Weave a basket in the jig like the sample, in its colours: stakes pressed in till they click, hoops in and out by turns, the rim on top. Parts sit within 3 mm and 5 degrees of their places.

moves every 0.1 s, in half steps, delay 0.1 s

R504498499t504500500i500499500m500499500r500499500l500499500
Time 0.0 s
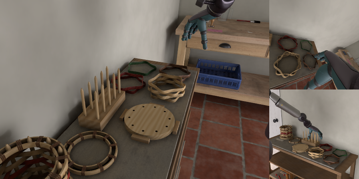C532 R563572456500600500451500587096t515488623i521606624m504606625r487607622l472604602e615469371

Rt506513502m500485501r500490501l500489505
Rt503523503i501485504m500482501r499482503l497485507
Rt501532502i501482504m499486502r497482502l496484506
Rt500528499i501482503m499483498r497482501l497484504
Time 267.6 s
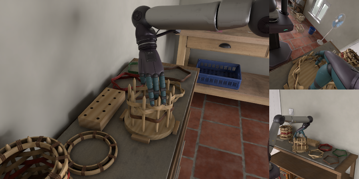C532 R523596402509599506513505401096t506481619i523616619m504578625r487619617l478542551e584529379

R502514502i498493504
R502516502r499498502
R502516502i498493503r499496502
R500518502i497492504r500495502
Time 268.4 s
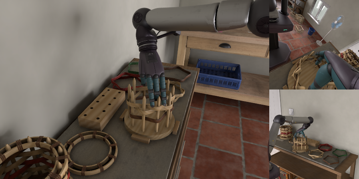C532 R524597402508600503513502401096t506481619i522617619m504578625r486619617l478542551e584530380

Ri496490504r502494502
Ri495489504r502495503
Rr503496504
Ri495495502r503495504
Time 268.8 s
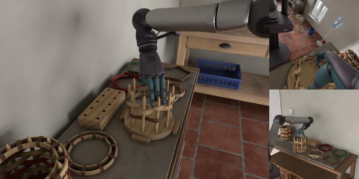C532 R524597401509600503514502401096t506481619i522613621m504578625r486616618l478542551e583530380

Ri495501499r503497503
Ri496506497r502499501
Ri497507496r501500500
Ri498507496r500501498
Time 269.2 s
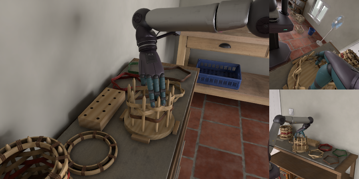C532 R523597402508600504514503401096t506482619i521617619m504578625r487619618l478542551e583530380

Ri501503498r499503497
R502510500i502499501r497502498
R502510498506502499500i502498501r497496501
R502510498i501498501r497491504
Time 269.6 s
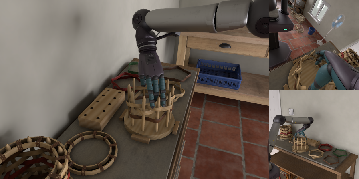C532 R523598402508600505513503401096t506481619i522622616m504578625r486624614l478542551e583530380

R502510500506504499500t501501501i500499500r499487506
R502508502504504499500t508502502r501489505
R503506504502506500500t510503502r502492503
R503506504t512503501i500499500
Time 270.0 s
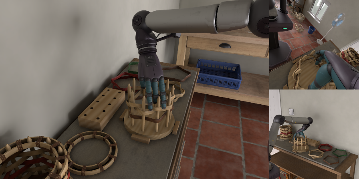C532 R523599401509599506512505401096t510482620i524622616m504578625r483619616l478542551e584530379

R503506506502504500500t508502500
R503506506502504500500t504502500
R505504505t502501501r502494502
Rt501501501r502495502
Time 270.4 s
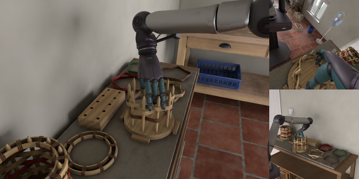C532 R523600401509599506510505401096t517482620i525622615m504578625r483619616l478542551e584530379

Rr503496502
Ri499499500
Rt502500500r504497501
hold
Rt501500500r504497501
Rr504497501
Rt501500500r504498501
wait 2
R504500501
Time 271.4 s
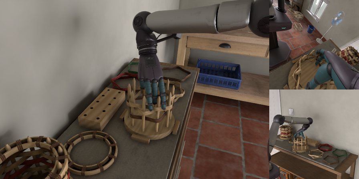C532 R523600402509599507509506401096t516481620i526623614m504578625r485621614l478542551e584529378

R504500497
R503498496
R505496493r501495502
R503490496i500499500r500493503
R504490497t502501501r499493503
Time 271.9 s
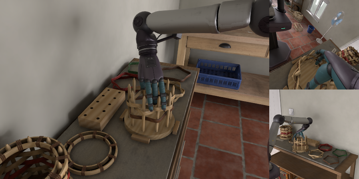C532 R523600401509599506509506401096t515481619i525622615m504578625r486619615l478542551e584529378

Rt503501500i501500499r499494502
Rt506500500r500496501
Rt507499500r501497501
Rt494490496m500494500r498512494
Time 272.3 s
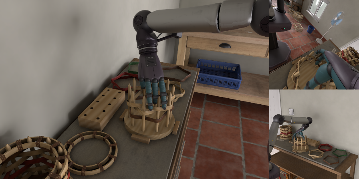C532 R523599400509599507509506401096t518482620i526621614m504578625r485615617l478542551e585529378

Rt494498500r497516491
Rt495509503r497515491
R502500500r500506497
Rt500508503r502499502
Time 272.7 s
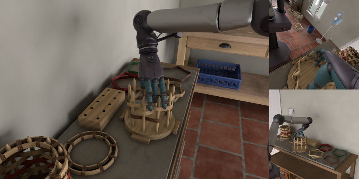C532 R523599400509599507509506401096t513484622i526621614m504572625r482631608l478542551e585529378

Rt501501501r502496504
hold
Rr501498502
hold
hold
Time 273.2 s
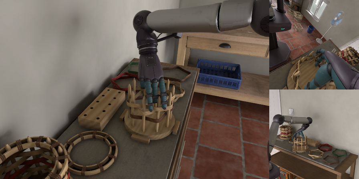C532 R523599400509599506509506401093t513488623i526621614m504572625r485628612l478542551e585529378

R502480502
R502460502
R504440501
R504432499
R504434499
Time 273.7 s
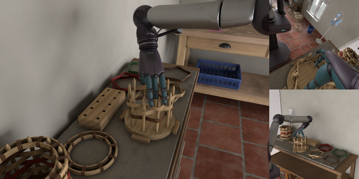C532 R523592400509599507509506401093t514488623i526621614m504572625r485628612l478542551e586527378

R502440500
R502460502
hold
hold
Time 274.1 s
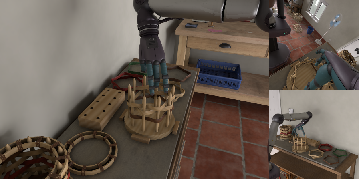C532 R523583400509599507509506401093t514488623i526621614m504572625r485628612l478542551e587527379

hold
R502498500
hold
R501498510500502500500t501516501i498461511m502495500r502450507l501497509
R498498529500506500500r504416481
R496500545500516502500t501514501i498468507r505426448
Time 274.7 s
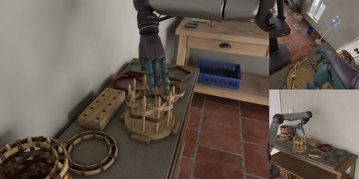C532 R523583400509599506509506401085t514492624i526612618m505570625r485615618l479541553e587527379

R494500549501528504500t501512500i499484501
R495500553501538504500t500513500i500487500
R495498555501544504500t500511500i500488500e502502516
R494498559501546504500t500511500i500493500
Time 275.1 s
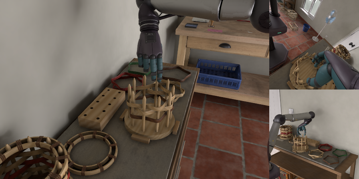C532 R522583408509599505495506400045t515511625i524576625m506567625r490541567l479539560e587528383

R492498562501548504500t500511500i500496500
R492500564501548504500t500503500m500498500
R492500564501548504500t501515496i499491498m500492497r500500498l500500498
R494502563501546504500t500505499i500498500m500498499r500499500l499500500
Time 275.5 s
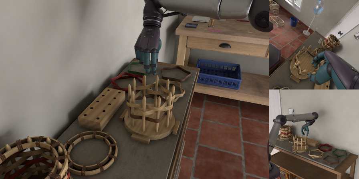C532 R520583418508600503467506406029t515523625i524568625m506566625r490541566l479539560e587528386

R494506563501546504500t501518495i499493498m500494497r500500498l500500499
R494514563503546504500t500497502i501503501m500505502r500500501l500500501
R492522564503546506500
R492530564501546506500
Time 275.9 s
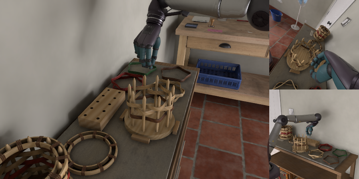C532 R519584429507600501442505418011t516536622i523562624m506561623r490540565l479539559e588529389

R493540566501546506500e491510509
R493548568501548504500
R491554566503548504500
R493556566503548504500
